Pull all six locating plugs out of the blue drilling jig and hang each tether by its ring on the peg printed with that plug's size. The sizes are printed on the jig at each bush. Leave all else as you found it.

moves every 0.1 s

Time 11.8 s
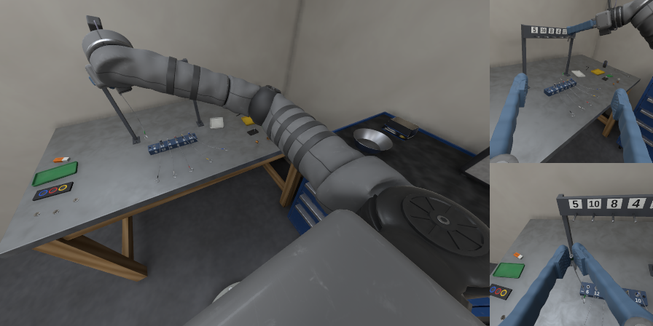C547 R394548387438540568573498568004e511552351 L366560294534509594594500466124e379615189

R529462551505507504500
R529462551504507504500
R529462550504507504500
R530462551504507503500
R530462550505508503500
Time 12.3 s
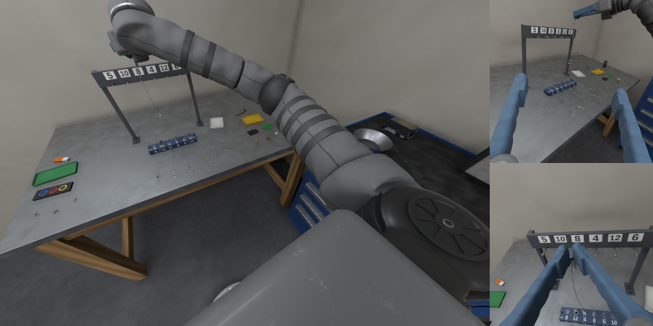C547 R413532407444533576581498559004e524546351 L371560294535509593594500465124e383615188

R530462551505508504500
R529463549505507504500
R528464548504507504500
R526466544504506503500
R523470539504506503500
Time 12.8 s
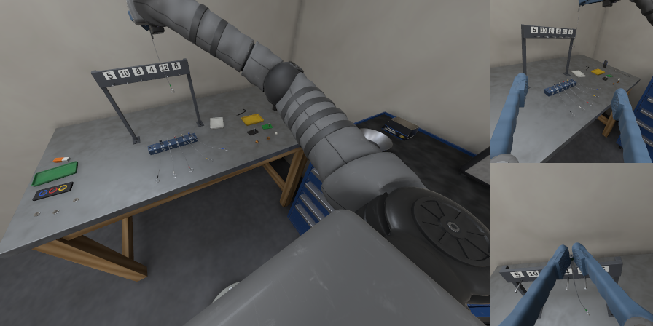C547 R418517428450525583585499552004e522539354 L366560294534509594594500466124e379615189

R520474534503505503500
R517479529503504502500
R514482523502504502500
R510487517502503501500
R507491512
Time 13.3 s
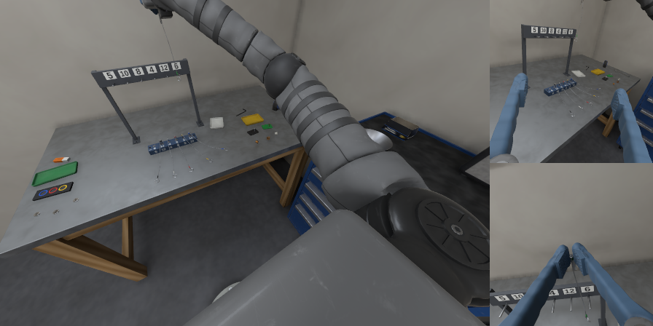C547 R424509439454521586588500547004e521535353 L366560294534509594594500466124e379615189

R504494507
hold
hold
hold
hold
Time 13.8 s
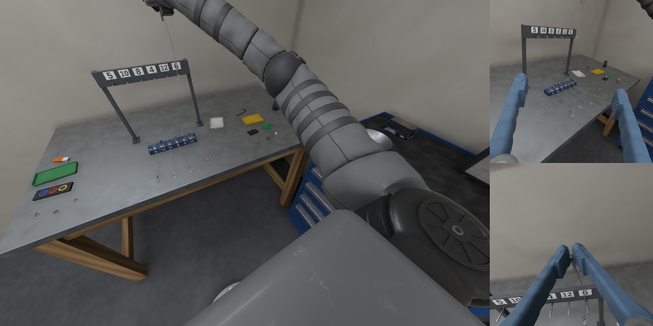C547 R425508440454521587588500547004e521534353 L366560294534509594594500466124e379615189

hold
hold
hold
R498500502
R497500505
